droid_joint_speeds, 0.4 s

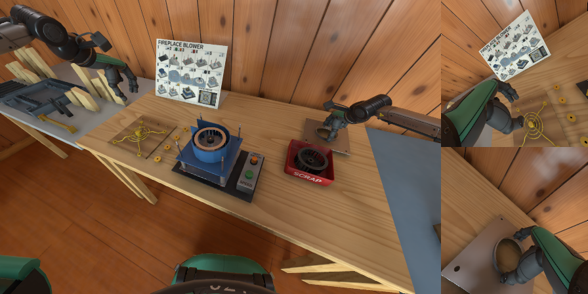R joints 88 57 -97 69 -115 44 -137, 650 -430 32, -1 -1 -100, 96 -29 0, 83, tips 15 0 125, 24 98 126, 6 98 125, -10 40 60, -21 40 54. L joints 116 70 -101 94 84 -60 20, 586 352 230, 1 0 -100, -99 11 -1, 38, tips 15 -20 124, 24 -73 125, 6 -74 125, -10 -40 66, -21 -39 60. Torso joints 234. Base. Head 4 41. Camera 143 6 482, 65 5 -75, 7 -100 -1

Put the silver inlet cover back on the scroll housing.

[0.01, 0.00, 0.00, 0.00, 0.00, 0.01, 0.00, 0.29, 0.000, 0.000, 0.000, 0.000, 0.000, 0.000, 0.000, 0.000, 0.000, 0.000, 0.002, -0.004, -0.001, 0.002, -0.003, 0.00, 0.00, 0.00, 0.00, 0.00, 0.00, 0.00, 0.60, 0.000, 0.000, 0.000, 0.000, 0.000, 0.000, 0.000, 0.000, 0.000, 0.000, 0.000, 0.000, 0.000, 0.000, 0.000, 0.000, 0.000, 0.000, 0.000, 0.00, 0.00]
